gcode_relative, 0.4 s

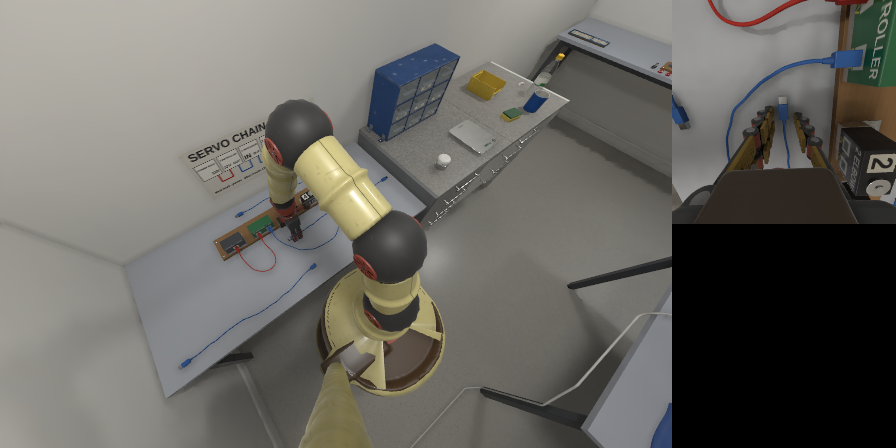R 496 69 822, 0 0 -100, 100 4 0, 32. Base. Camera 32 157 1728, 39 -26 -88, -55 -84 0

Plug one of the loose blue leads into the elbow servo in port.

G91 G1 X0.1 Y0.2 Z0.4 A0.0 B0.0 C0.0 S0.0
